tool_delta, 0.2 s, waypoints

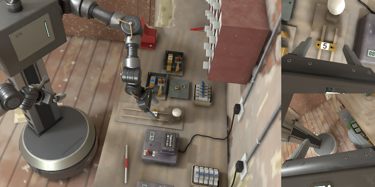R -391 1148 928, 23 66 72, 91 10 -39, 110. L 92 1366 984, 55 83 -8, -15 0 -99, 90. Base. Camera 1431, 1 78 62, 100 -1 0

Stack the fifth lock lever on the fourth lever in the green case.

R501500501 L500500501500501500500 B500500500
